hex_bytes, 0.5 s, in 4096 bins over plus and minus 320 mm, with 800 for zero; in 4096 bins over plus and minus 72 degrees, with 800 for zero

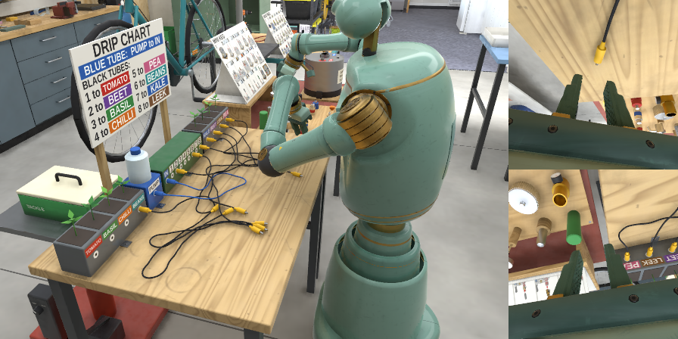R 86 536 1578, -40 91 12, -30 -1 -95, 30. L 159 619 1357, 31 91 27, -66 0 75, 30. Base. Camera 692, -1 49 87, 100 2 0

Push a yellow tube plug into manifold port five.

800800800800800800BAE820808830800800800BA4800800800
